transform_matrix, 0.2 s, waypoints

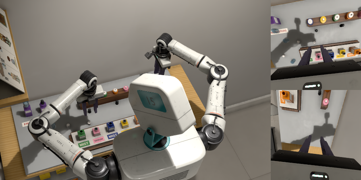R 569 -249 159, 0 0 -100, 100 0 0, 40. L 474 152 133, -1 0 -100, 0 -100 0, 41. Base. Camera -544 404 1728, 54 -26 -80, -35 -94 7
right matrix: 0.000 1.000 -0.001 0.569 1.000 0.000 0.000 -0.249 0.000 -0.001 -1.000 0.159; gripper: 0.040
left matrix: 1.000 0.004 -0.007 0.474 0.004 -1.000 -0.003 0.152 -0.007 0.003 -1.000 0.133; gripper: 0.041
base: 0.000 0.000 0.000

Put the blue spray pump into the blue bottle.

right matrix: 0.000 1.000 -0.002 0.569 1.000 0.000 0.000 -0.250 0.000 -0.002 -1.000 0.159
left matrix: 1.000 0.003 0.001 0.526 0.003 -1.000 -0.001 0.155 0.001 0.001 -1.000 0.140
